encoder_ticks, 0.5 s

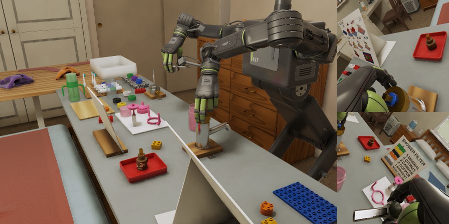R joints 92 76 -73 133 -99 73 -144, 395 -235 222, 1 0 -100, 92 40 1, 30, tips 15 23 124, 23 68 125, 6 68 125, -10 43 56, -22 42 50. L joints 110 21 -114 110 76 -95 136, 464 116 139, 0 0 -100, -65 -76 0, 57, tips 15 -11 124, 24 -83 125, 6 -83 125, -10 -40 66, -21 -39 60. Torso joints 378. Base. Camera 975 949 546, -39 -84 -37, -90 43 -4
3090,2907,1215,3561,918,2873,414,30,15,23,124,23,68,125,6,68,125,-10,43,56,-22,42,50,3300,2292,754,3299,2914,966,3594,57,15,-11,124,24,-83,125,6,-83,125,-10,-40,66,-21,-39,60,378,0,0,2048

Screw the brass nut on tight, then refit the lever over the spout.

3089,2907,1214,3563,916,2872,416,15,17,50,115,21,54,120,6,54,120,-10,43,56,-21,41,51,3287,2164,710,3020,3241,850,3970,57,15,-11,124,23,-83,125,6,-83,125,-10,-40,66,-21,-39,60,379,0,0,2048
